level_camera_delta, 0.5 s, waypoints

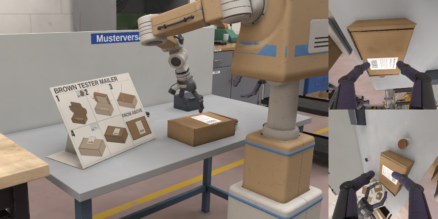R 333 348 1711, -66 68 32, 49 71 -51, 40, tips 0 -28 146, 0 28 147. L 128 409 1623, 30 91 29, -64 -4 77, 62, tips 0 40 146, 0 -39 147. Base. Camera 548, 0 25 97, 100 -2 0

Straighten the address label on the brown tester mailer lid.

R500500500500500500501t500500500i500501500 L454479465499500500500i500500500 B500500500
